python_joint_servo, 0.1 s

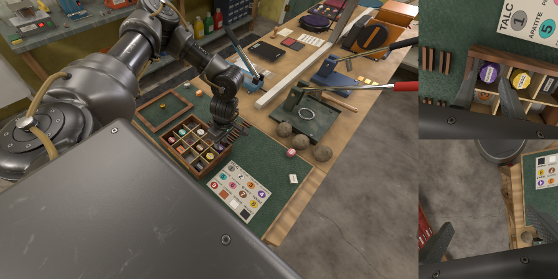R joints 130 36 -86 143 -78 41 -157, 326 -209 415, 0 0 -100, 0 100 0, 110. L joints 92 39 -123 115 -60 -11 -110, 435 285 77, 0 0 -100, -100 3 0, 34. Torso joints 881. Base. Head 42 55. Camera 104 48 686, 42 38 -82, 67 -74 0
right.servo_j([2.275, 0.637, -1.499, 2.501, -1.359, 0.722, -2.745])
right.gripper.move(0.110)
left.servo_j([1.607, 0.682, -2.146, 2.004, -1.052, -0.196, -1.913])
left.gripper.move(0.034)
torso.move(0.881)
base.move(0.000, 0.000, 0.000)
head.move(0.733, 0.965)

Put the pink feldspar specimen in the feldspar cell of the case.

right.servo_j([2.273, 0.641, -1.502, 2.498, -1.363, 0.720, -2.755])
left.servo_j([1.642, 0.601, -2.088, 1.953, -1.107, -0.116, -1.690])
left.gripper.move(0.037)
